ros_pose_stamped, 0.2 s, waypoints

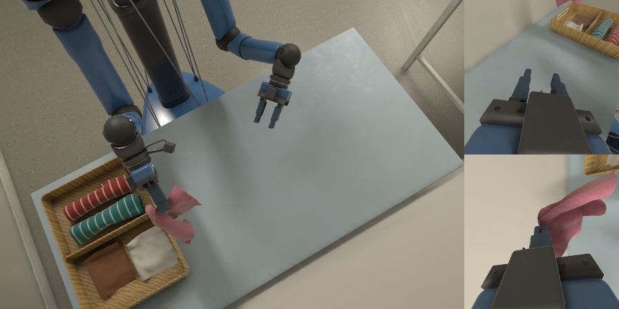R 687 -218 412, 85 -1 -53, -53 0 -85, 2. L 553 173 234, 53 -69 -49, -83 -53 -17, 43. Base. Camera 932 -107 1318, -29 12 -95, 49 87 -4
right_pose: {position: {x: 0.6874, y: -0.2183, z: 0.4121}, orientation: {x: -0.618, y: 0.618, z: -0.346, w: 0.342}}
right_gripper: {position: 0.0021}
left_pose: {position: {x: 0.5525, y: 0.1732, z: 0.2345}, orientation: {x: 0.734, y: -0.454, z: 0.474, w: 0.177}}
left_gripper: {position: 0.0428}
base: {forward: 0.0000, left: 0.0000, turn_left: 0.000}

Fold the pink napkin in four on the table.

right_pose: {position: {x: 0.6792, y: -0.1858, z: 0.4098}, orientation: {x: -0.619, y: 0.623, z: -0.340, w: 0.336}}
right_gripper: {position: 0.0000}
left_pose: {position: {x: 0.5586, y: 0.1516, z: 0.2398}, orientation: {x: 0.718, y: -0.420, z: 0.510, w: 0.219}}
left_gripper: {position: 0.0378}
base: {forward: 0.0000, left: -0.0002, turn_left: 0.000}
